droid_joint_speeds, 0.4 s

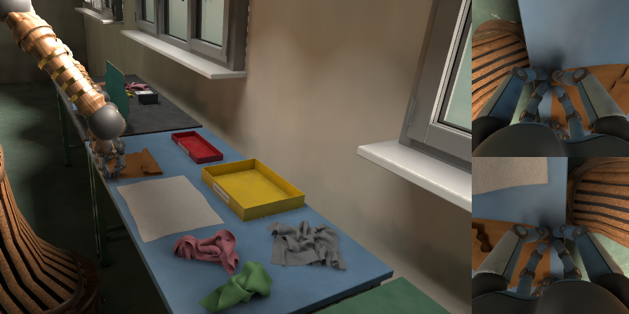R joints 51 45 -127 112 36 -82 -50, 384 -59 19, -2 0 -100, -64 76 1, 22, tips 0 -20 179, 21 0 179, 0 22 179, -23 2 179. L joints 56 54 -132 114 40 -75 -59, 395 132 18, -2 0 -100, 74 67 -1, 20, tips 0 19 179, 22 0 179, 0 -21 179, -23 -2 178. Torso joints 547. Base. Camera 49 -1652 808, 48 78 -40, 87 -50 6

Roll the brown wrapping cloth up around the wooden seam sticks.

[-0.01, 0.00, 0.01, -0.01, 0.00, 0.00, 0.00, 0.96, 0.000, 0.017, 0.000, -0.015, 0.000, -0.001, 0.000, -0.014, 0.001, 0.014, 0.000, 0.000, -0.01, 0.00, 0.01, 0.00, 0.00, 0.00, 0.00, 0.98, 0.000, -0.019, -0.001, -0.015, 0.000, 0.001, 0.000, 0.017, 0.001, 0.017, 0.000, -0.001, 0.000, 0.000, 0.000, 0.000]
